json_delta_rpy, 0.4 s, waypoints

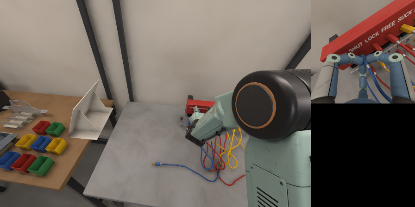R 602 41 1031, 89 -24 -39, -46 -49 -74, 11, tips 0 -9 128, 14 8 131, -14 7 132. Base. Camera 53 222 1565, 75 11 -66, 14 -99 0

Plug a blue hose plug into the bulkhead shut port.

{"arm": {"position": {"x": 6.4, "y": 0.0, "z": 0.9}, "rotation": {"roll": -0.1, "pitch": -0.3, "yaw": 0.1}, "grip": 0.00, "thumb": {"thumb_x": 0.0, "thumb_y": 3.0, "thumb_z": -0.5}, "index": {"index_x": -19.8, "index_y": -8.8, "index_z": -16.4}, "middle": {"middle_x": 20.6, "middle_y": -7.4, "middle_z": -15.8}}, "base": {"forward": -0.1, "left": 0.0, "turn_left": 0.0}}
